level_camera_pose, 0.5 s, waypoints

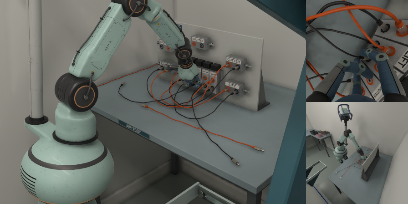R 154 712 1670, 19 88 44, 71 -43 55, 25, tips 0 28 102, 15 8 146, -15 9 147. Base. Camera 778, -2 43 90, 100 4 0
R538678668519588544571457555025t500500500i500500500m500500500 B500500500

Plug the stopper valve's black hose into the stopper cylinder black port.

R529660664516589543570459559026
